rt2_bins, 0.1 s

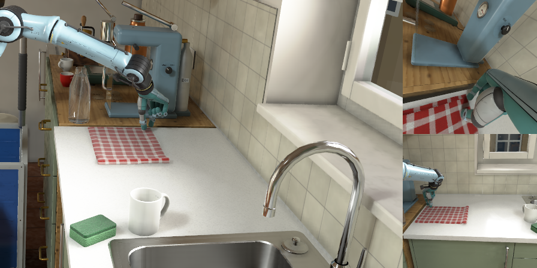R 355 707 30, 0 0 -100, -71 71 0, 12, tips 18 34 148, 18 77 149, 8 52 89, -12 48 79, -26 46 71. Camera 2249 284 711, -89 30 -34, 28 95 11

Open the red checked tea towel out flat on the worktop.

0 128 128 128 128 128 128 227 128 128 128 128 128 128 128 128 128 128 128 128 128 128 128
